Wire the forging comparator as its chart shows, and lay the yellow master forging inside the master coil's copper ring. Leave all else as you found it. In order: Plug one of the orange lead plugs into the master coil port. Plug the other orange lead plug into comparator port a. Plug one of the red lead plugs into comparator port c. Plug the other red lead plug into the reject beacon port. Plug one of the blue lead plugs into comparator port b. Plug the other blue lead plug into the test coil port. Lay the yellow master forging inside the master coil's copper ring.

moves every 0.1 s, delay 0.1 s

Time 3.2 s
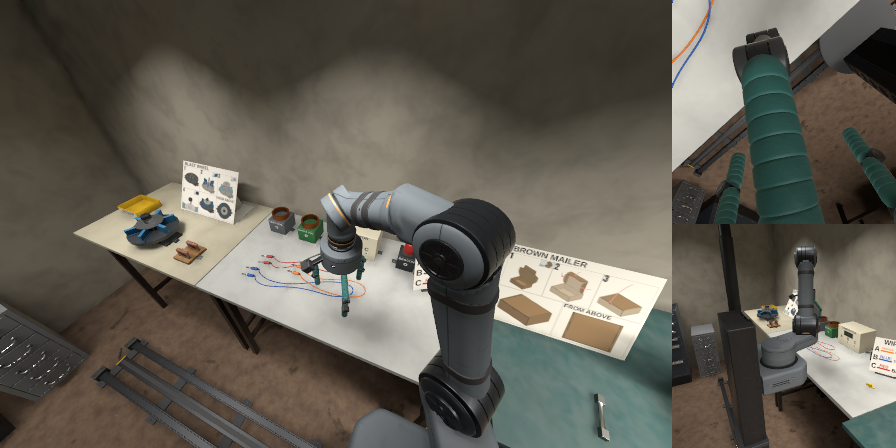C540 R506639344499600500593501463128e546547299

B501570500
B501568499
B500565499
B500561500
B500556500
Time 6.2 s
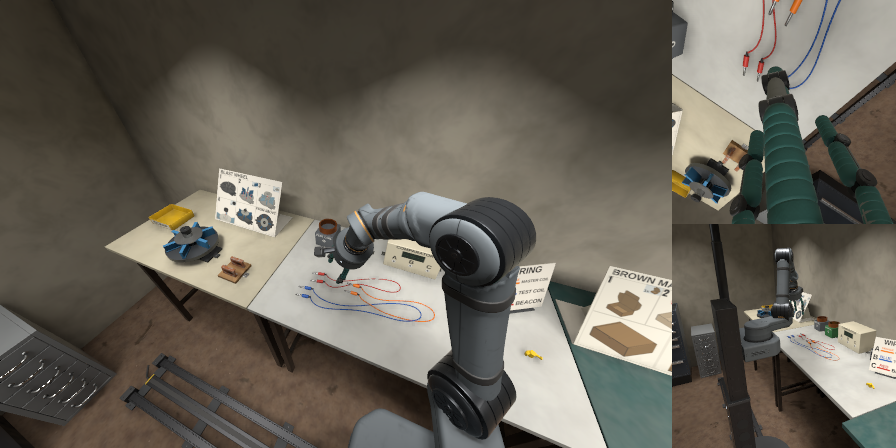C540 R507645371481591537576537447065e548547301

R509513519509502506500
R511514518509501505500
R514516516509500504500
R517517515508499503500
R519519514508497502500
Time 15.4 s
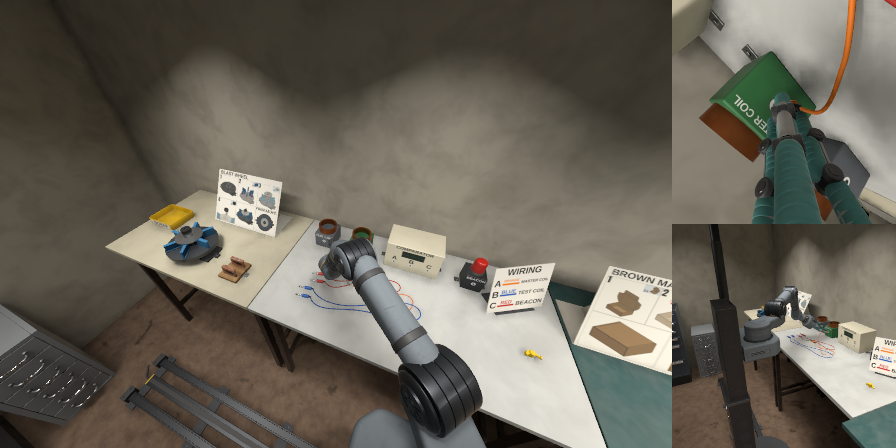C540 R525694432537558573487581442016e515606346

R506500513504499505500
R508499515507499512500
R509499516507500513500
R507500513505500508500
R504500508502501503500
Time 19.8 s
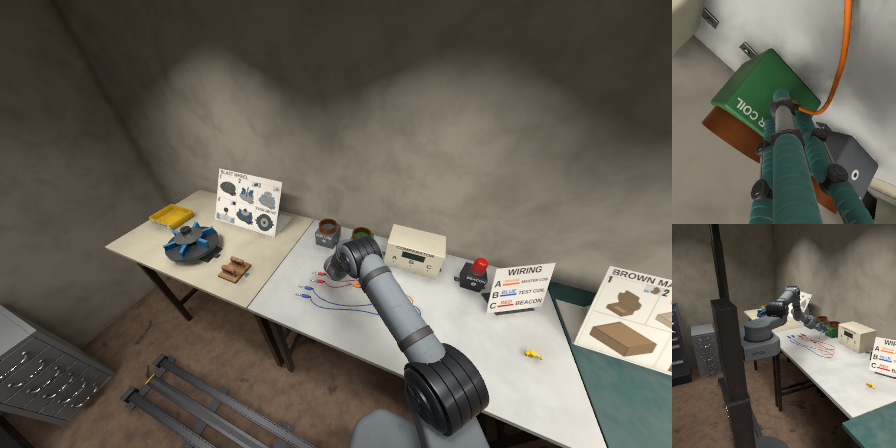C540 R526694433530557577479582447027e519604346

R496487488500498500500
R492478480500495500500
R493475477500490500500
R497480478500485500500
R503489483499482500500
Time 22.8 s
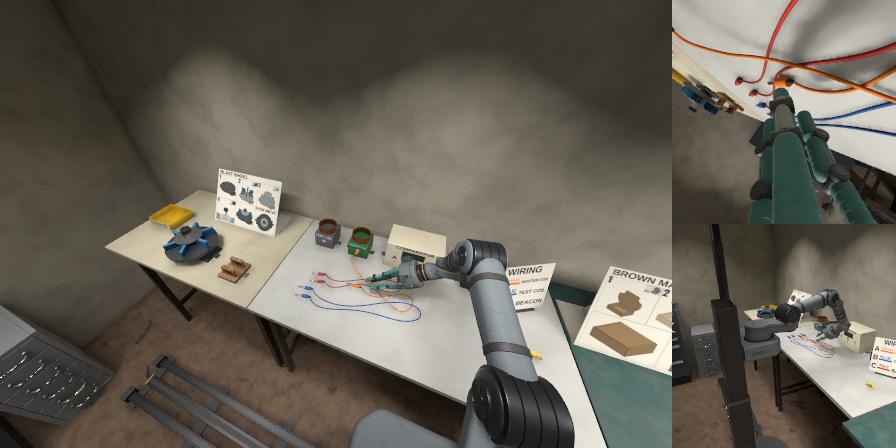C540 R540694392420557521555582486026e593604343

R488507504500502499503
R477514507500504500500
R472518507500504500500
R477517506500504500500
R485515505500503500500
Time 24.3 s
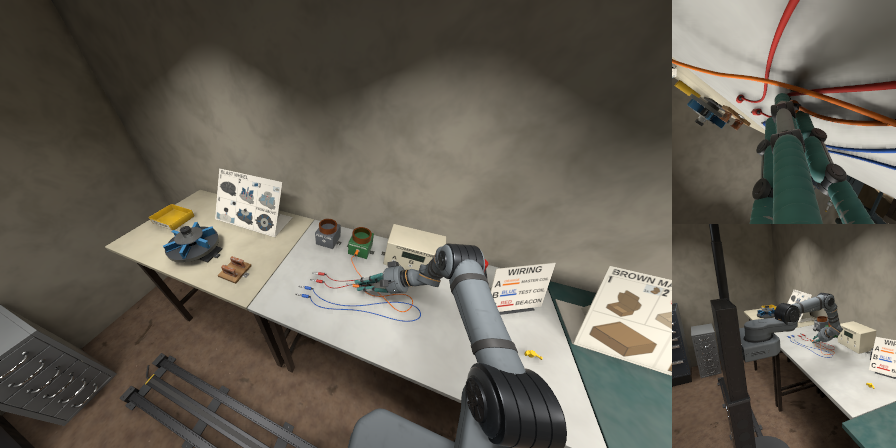C540 R528703396422557527554582483019e584610347

hold
hold
hold
hold
hold
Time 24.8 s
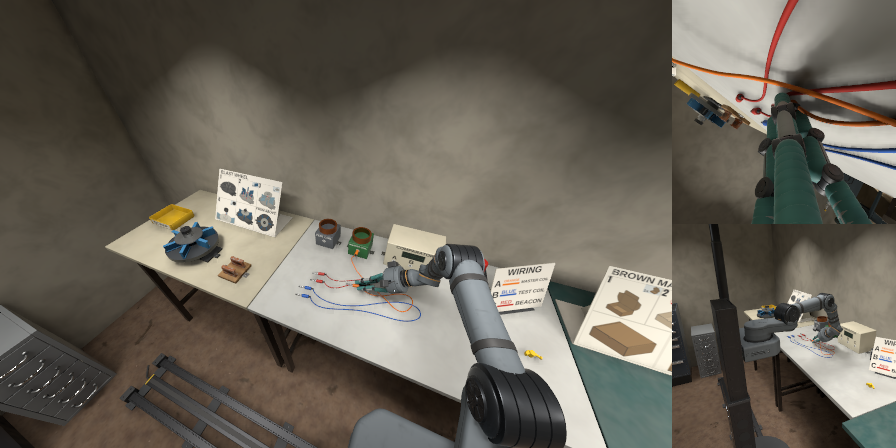C540 R528703396422556527554583483016e584611347

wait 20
R501502500
R501492500499503499500
R502480501499505499500
R504471501499508500500
R506472501500510500500
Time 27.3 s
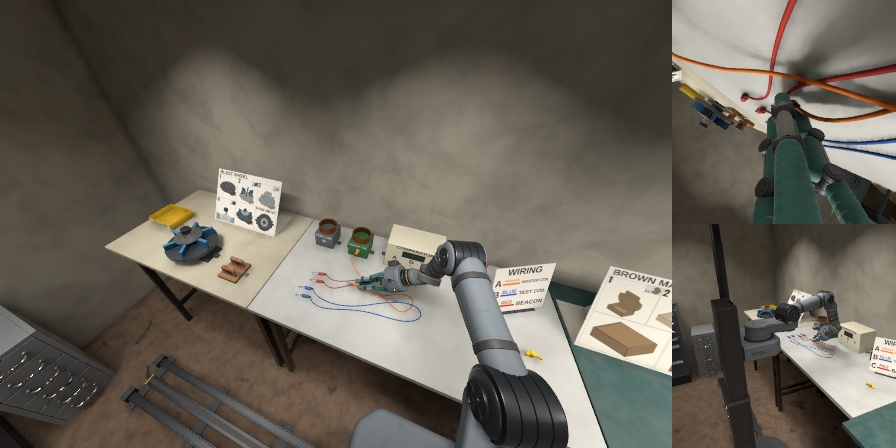C540 R529699395424557529554582480016e584605345

R504484501500507500500
R501495500
R500500501
hold
hold
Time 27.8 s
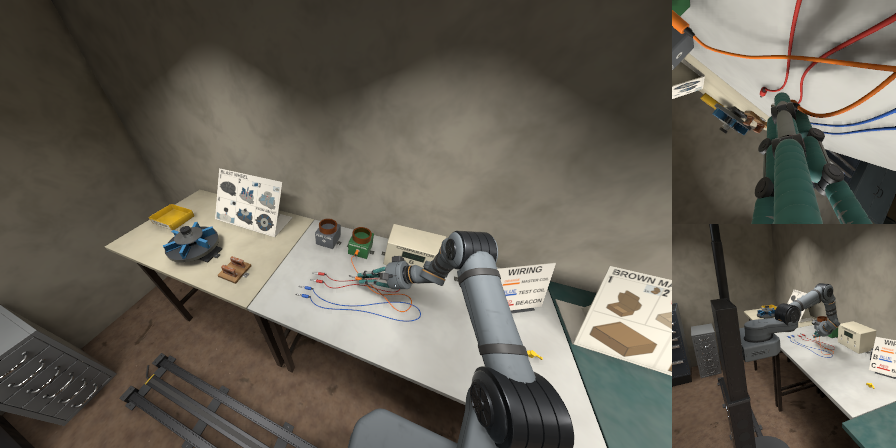C540 R531692396427558537551582474016e583596343

R504498502500508500500
R509498504500516500500
R512498503501519500500
R513498503501519500500
R513499504500519500500e490493493
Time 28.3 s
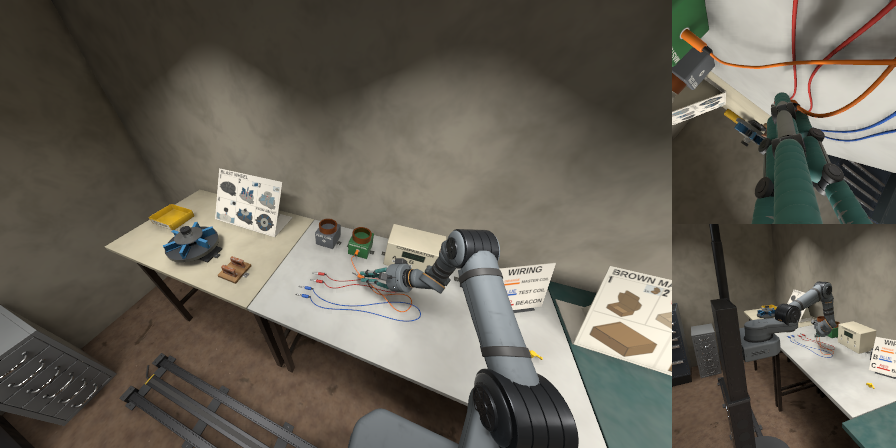C540 R534691397435557550545582466016e582593342

R513499505500520500500
R514498504500520500500
R514498503500520500500
R513498503500519500500
R513498503500520499500
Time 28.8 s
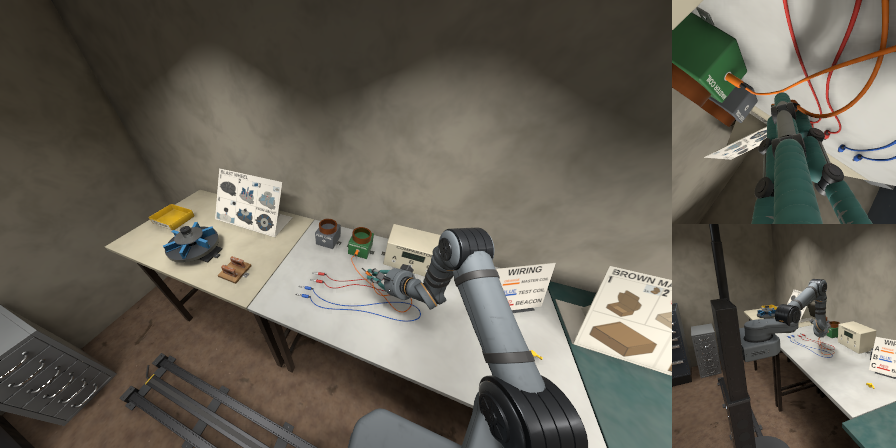C540 R541690399456557570530582452016e575590339

R513498503501520499500
R513498502501520499500
R514498502501520500500
R514498501500520500500
R513497501500520500500
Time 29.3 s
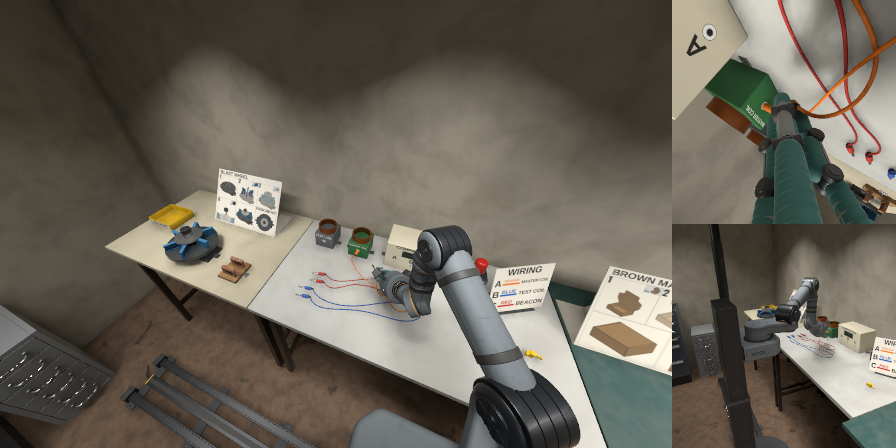C540 R549689400484557581511582445016e562588338

R513497500501520500500
R512498500501520500500
R513500501501521500500
R513503504500521499500
R514506507500520499500
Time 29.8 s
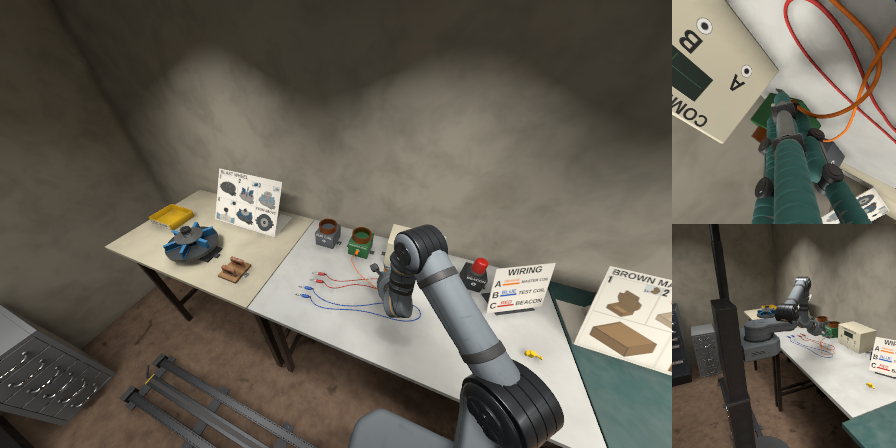C540 R556688400513556582490583445016e548588337

R512513512501518500500
R510519516501515500500
R506514512
R501505505500502501500
R500500501
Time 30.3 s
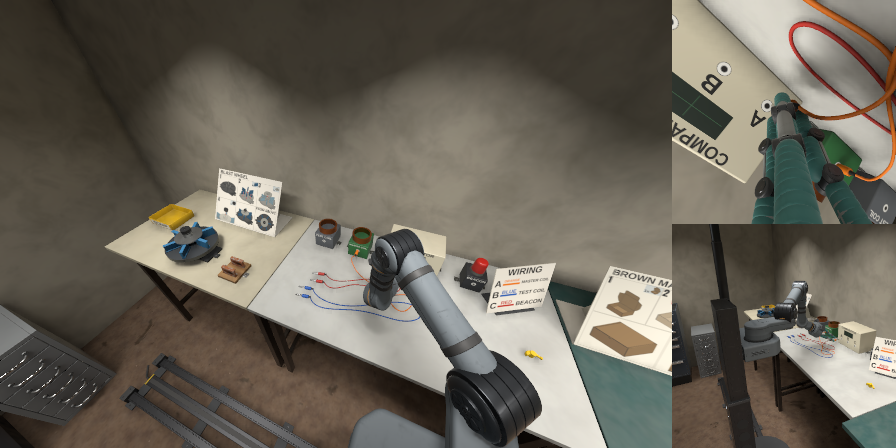C540 R562694405536556575476583449016e540595341

hold
hold
hold
R499500501
R499500501
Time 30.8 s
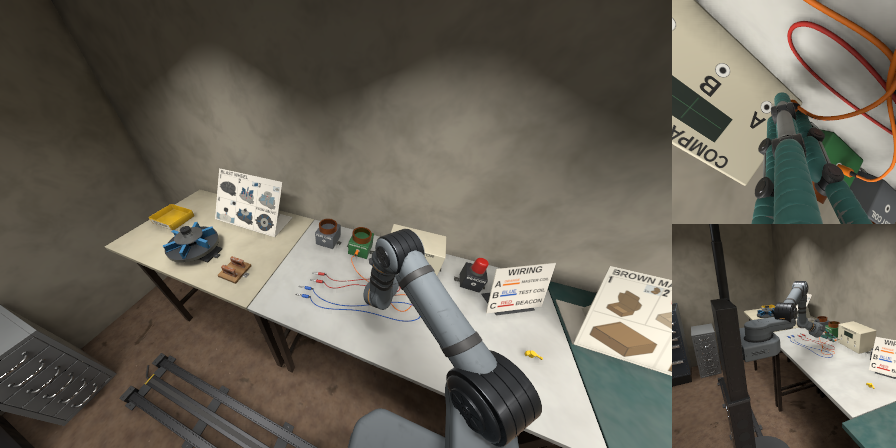C540 R562694405536556575475583449016e541595341

hold
R500500501
hold
hold
R502499505
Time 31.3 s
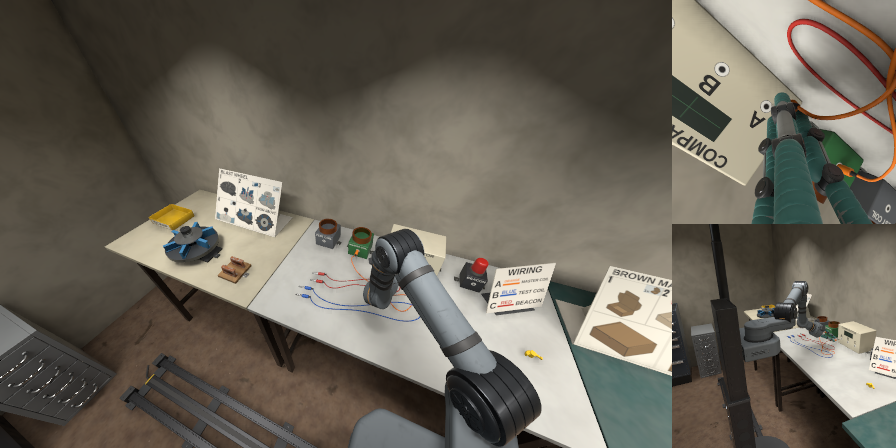C540 R562694406536556575475583450016e541595342

R504498510
R505499510
R504500509
R503500507
R502500506
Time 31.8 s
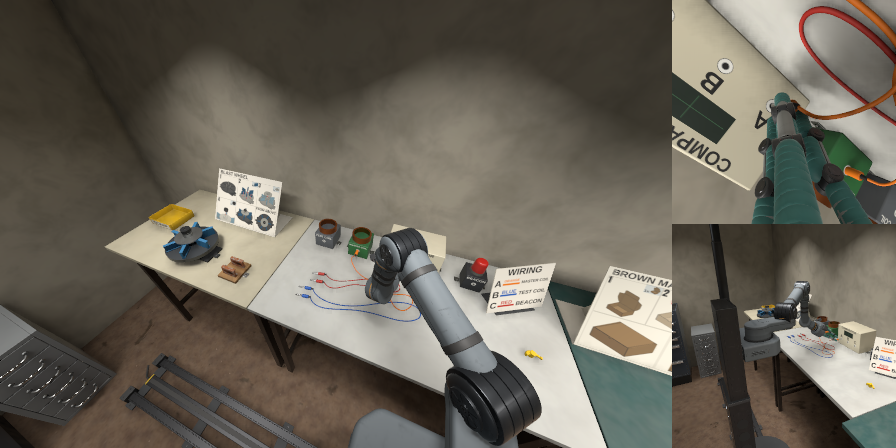C540 R564694410536556575475583449016e543595343

R501500504
R500500502
hold
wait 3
R500500499
hold
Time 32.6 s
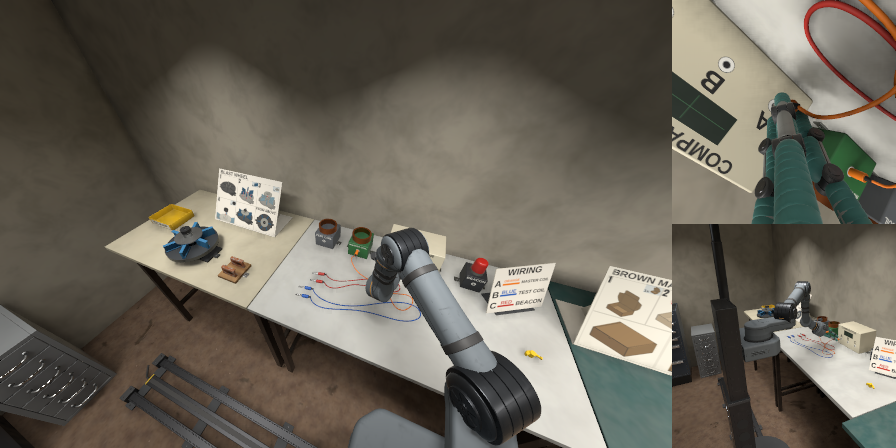C540 R564694412536556575475583450016e544595343

R500500499
hold
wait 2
R502500505
R503500509
R504500511502500503500
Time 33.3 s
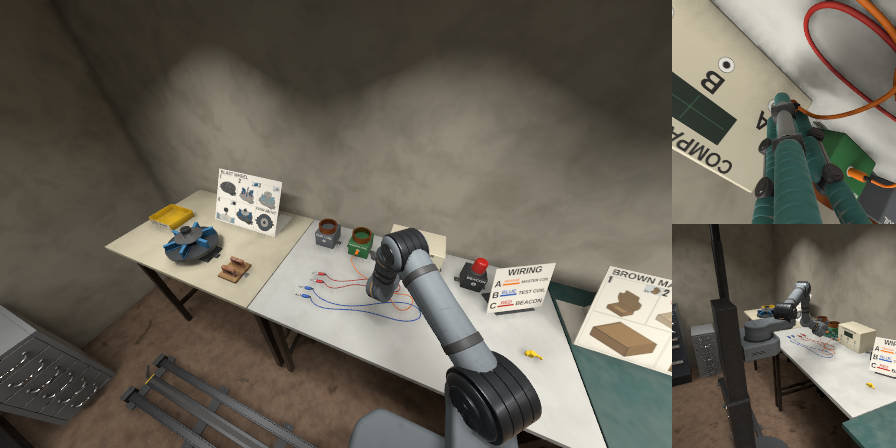C540 R565694412536556575475583449016e544596343

R505500512504500507500
R505500509506500512500
R506500510507500514500
R505500512504500505500
R504500514499501494500
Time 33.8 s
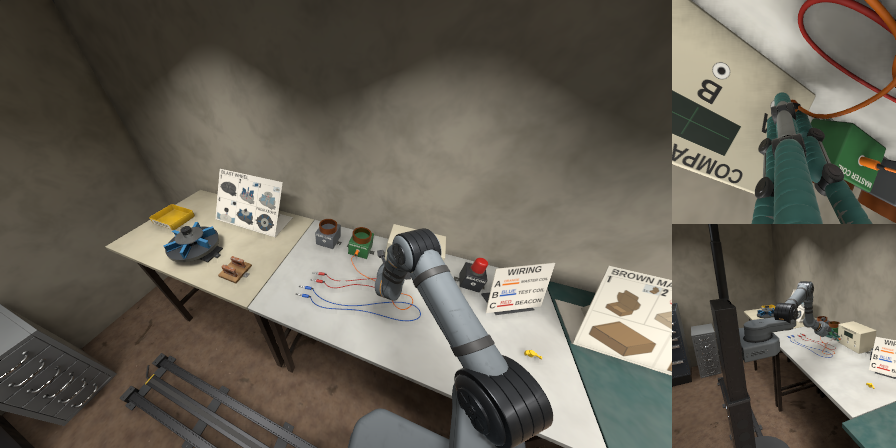C540 R566694415526557578462580454016e552596344

R504500516497501488500
R503500513497500486500
R503500512499499491500
R503500509
hold
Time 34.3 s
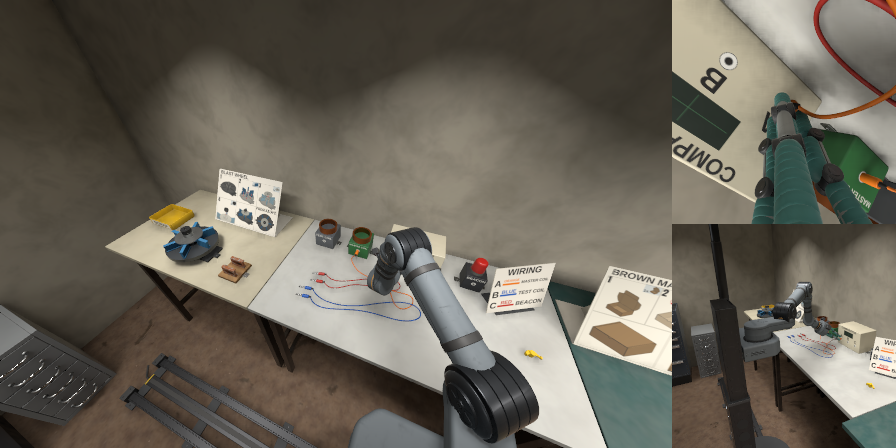C540 R567694417536557574475582449016e547596346

hold
R501500503
R500500499
R499500498501500499500
hold
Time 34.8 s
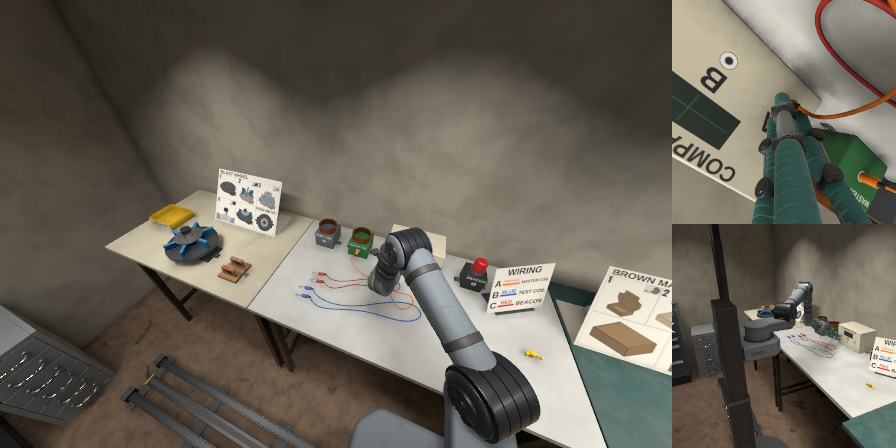C540 R566694416535556575475583449016e547596344

hold
R500500498500500500510
R500500498500500500507
hold
hold
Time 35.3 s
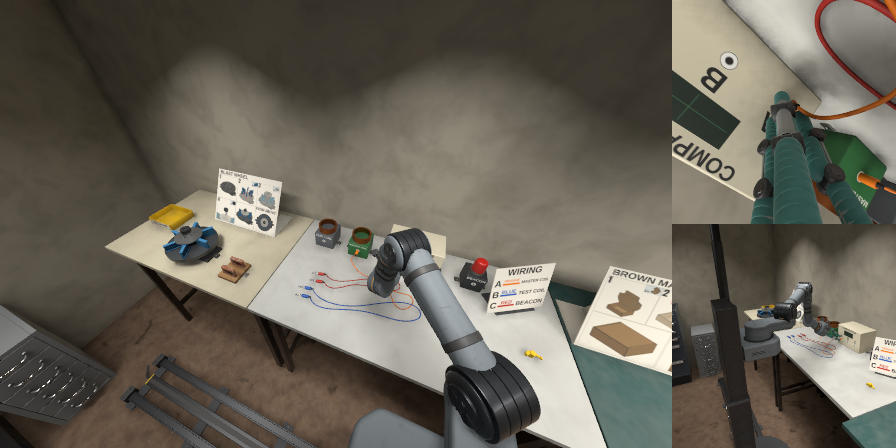C540 R566694416536556575476583450022e546597345

hold
R498500497
R497499493
R497499494
hold
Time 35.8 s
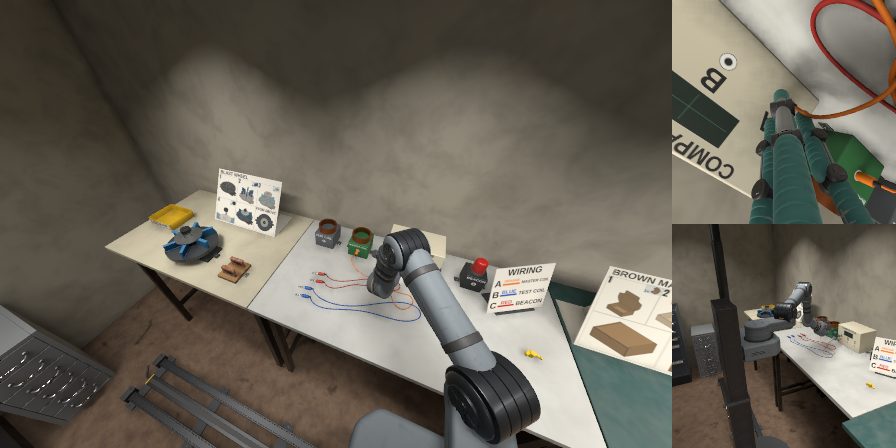C540 R566694415536556575476583450023e545596344

hold
hold
R499500499500500500477
R499500498
hold
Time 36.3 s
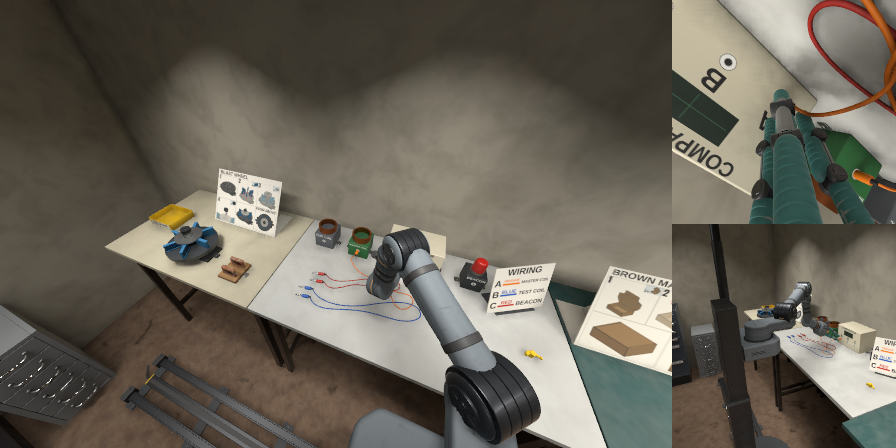C540 R565694414536556575476583450022e545596344

hold
hold
hold
hold
hold
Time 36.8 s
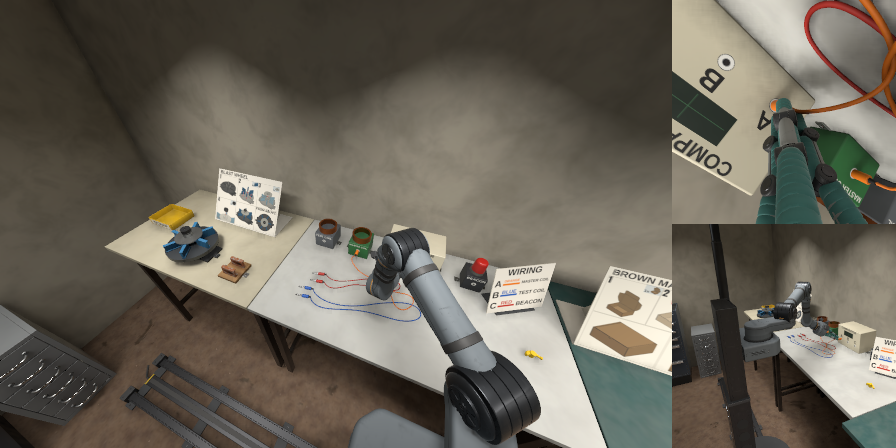C540 R565694414536556575476583450005e545596344

R503500504502500506500
R505500507505500512500
R507499509505500512500
R508500511504500507500
R507500513501500497500
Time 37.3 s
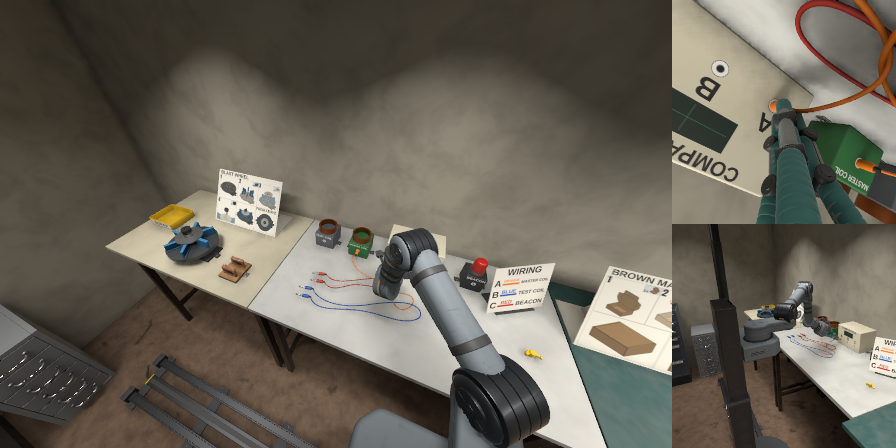C540 R565694415528558577465581452004e550595344

R506499514499501490500
R506499514499501491500
hold
hold
hold
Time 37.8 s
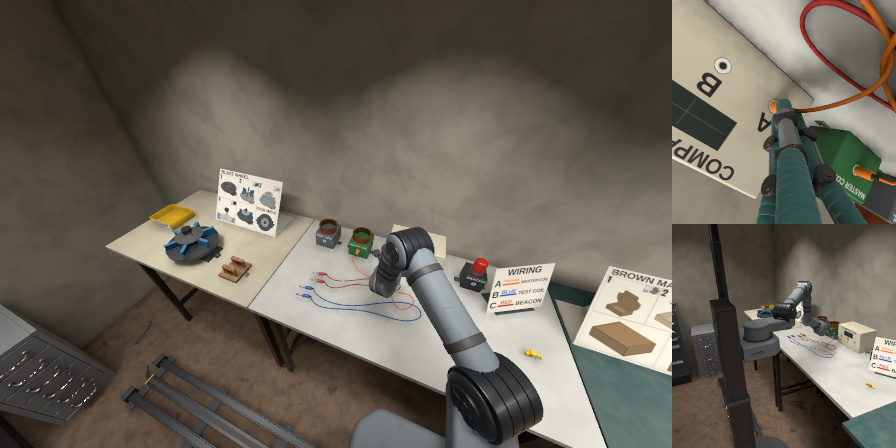C540 R566694415533558574471581449004e548595345

R504499506
R502499499
R501500498
hold
hold
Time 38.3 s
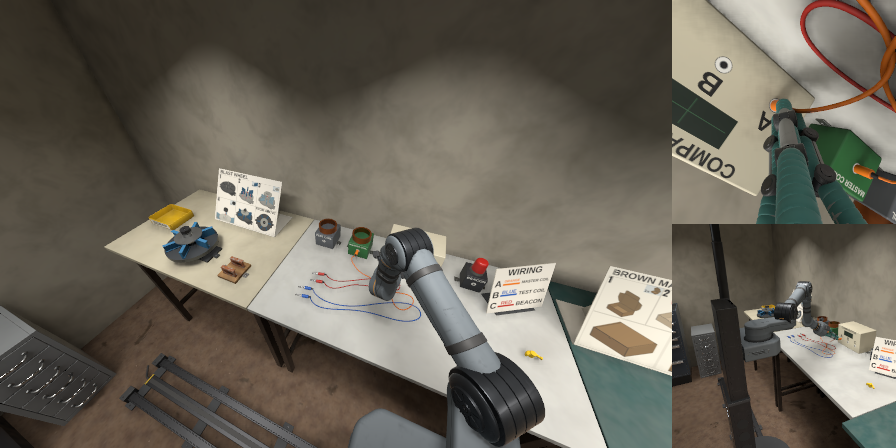C540 R565694413533556576471582451003e546595343

hold
R501500499500500500522
hold
hold
hold
